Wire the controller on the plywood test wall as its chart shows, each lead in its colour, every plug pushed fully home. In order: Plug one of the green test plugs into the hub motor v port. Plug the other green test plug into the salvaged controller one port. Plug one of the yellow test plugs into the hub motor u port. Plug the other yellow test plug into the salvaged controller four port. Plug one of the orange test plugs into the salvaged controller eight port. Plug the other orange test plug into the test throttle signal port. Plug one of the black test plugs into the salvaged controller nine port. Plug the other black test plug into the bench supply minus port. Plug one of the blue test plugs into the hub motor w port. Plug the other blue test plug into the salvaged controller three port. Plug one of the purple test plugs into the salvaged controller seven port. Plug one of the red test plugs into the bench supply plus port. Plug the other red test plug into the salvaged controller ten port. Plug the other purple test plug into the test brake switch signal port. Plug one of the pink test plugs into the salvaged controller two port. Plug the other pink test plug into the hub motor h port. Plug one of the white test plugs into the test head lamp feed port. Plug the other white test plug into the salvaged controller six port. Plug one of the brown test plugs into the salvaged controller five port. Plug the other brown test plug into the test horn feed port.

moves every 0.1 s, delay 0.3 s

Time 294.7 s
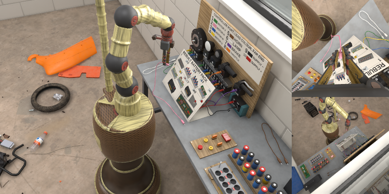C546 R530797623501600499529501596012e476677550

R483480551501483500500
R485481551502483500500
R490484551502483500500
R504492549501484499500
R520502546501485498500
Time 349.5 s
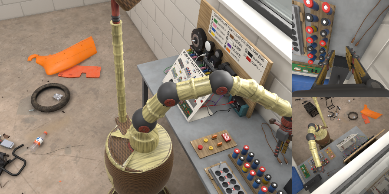C546 R680829466510599487580500560040e578716479

R519532516500516499500
R512524511500512499500
R507514507500507499500
R502505503
hold
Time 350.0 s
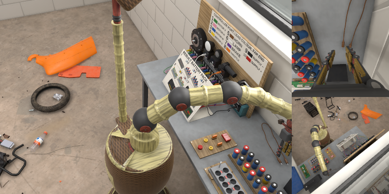C546 R694849477503599485595501530040e595741485

R498498500500500499500
hold
R499500501500500500482
R498506502
R498514502
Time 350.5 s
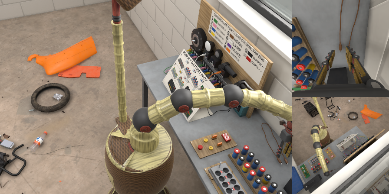C546 R696852478504599485597500526040e596742485

R497523502
R497528502500501499500
R497525502
R498516501
R499505501
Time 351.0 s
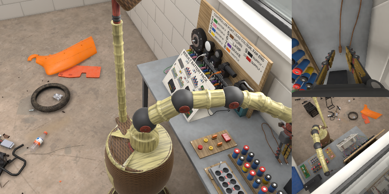C546 R695860479503599485597501526040e598748486

R496504500
R495504500500500501482
hold
hold
hold
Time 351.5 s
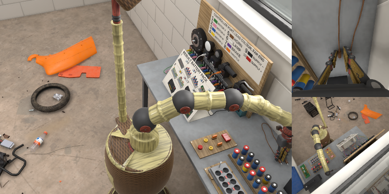C546 R696865479505599485597499525022e598750486

hold
hold
hold
hold
R495496499
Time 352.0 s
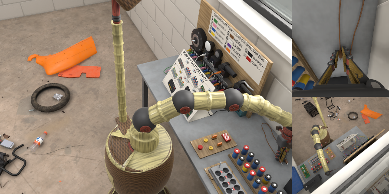C546 R696865479505599485597499525013e598750486

R495487500499499501500
R495470503500495500500
R493455507501490500500
R487448512501484501500
R482449516501478502500
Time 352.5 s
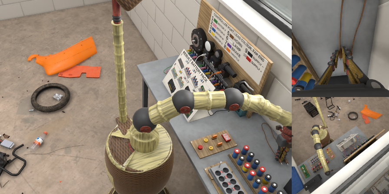C546 R695861480505599485596500528013e597745486

R477453523502473502500
R473458528502470502500
R468465532501468501500
R465471535501466501500
R463476538500466501500
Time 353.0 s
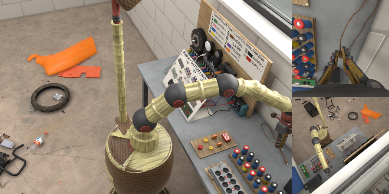C546 R687839488509599490580499559013e587728488

R463479538500466501500
R462481539501468501500
R462483540501470502500
R463485540500473501500
R463487541500476501500
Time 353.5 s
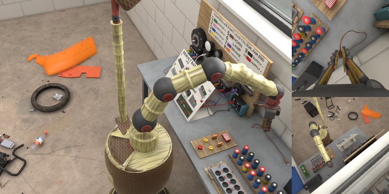C546 R669826506513599496532500595013e570709494

R462490541501480502500
R463492542501483502500
R464494542501486501500
R464495543500488501500
R464496543500489501500
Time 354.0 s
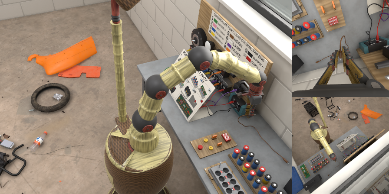C546 R650820528512599501489500599013e556699500

R466497544501490502500
R469497546501492502500
R472497547501494501500
R475497549501496501500
R477498550501497501500
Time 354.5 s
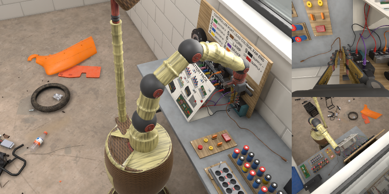C546 R632818551511599503469501595013e546695507

R480498551
R481499551
R482498552
R482498552
R481498551
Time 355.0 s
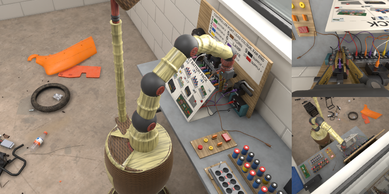C546 R620818578510599503463500593013e542697518

R481498551
R482498551
R482499551
R483501551
R485505550501500499500
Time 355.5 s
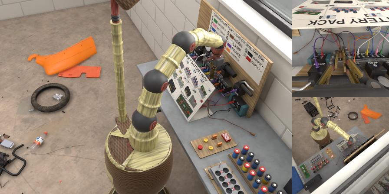C546 R611818607509599503463500593013e542702532

R490512547
R496521543501500500500
R503531534
R508538525
R508540513
